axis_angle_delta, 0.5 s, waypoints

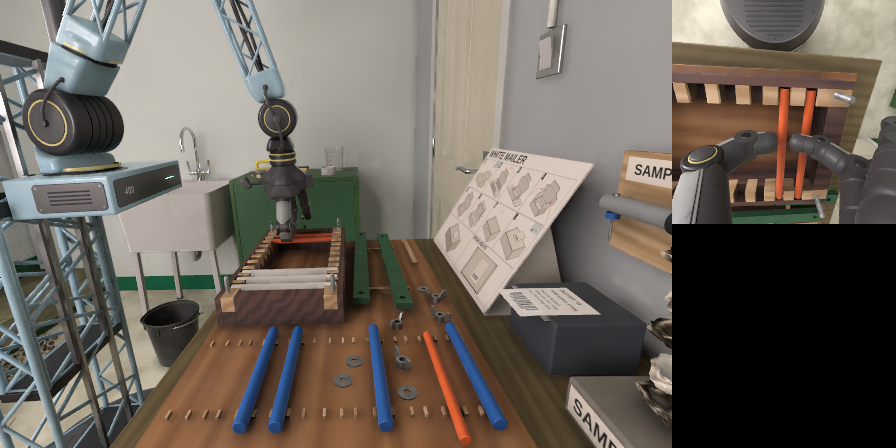R 506 -2 70, 0 7 -100, 8 99 7, 13, tips 0 -20 158, 30 123 159, 0 17 161, -30 123 158. Camera 595 -820 322, 3 96 -27, 100 -4 -5

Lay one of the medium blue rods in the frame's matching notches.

position: -0.3 -8.1 2.3; rotation: 0.07 -0.03 -1.00 24.3; gripper: 2.0; thumb: 0.0 -0.3 0.0; index: 0.0 0.3 -0.2; middle: 0.0 0.4 0.0; ring: 0.0 0.1 -0.1
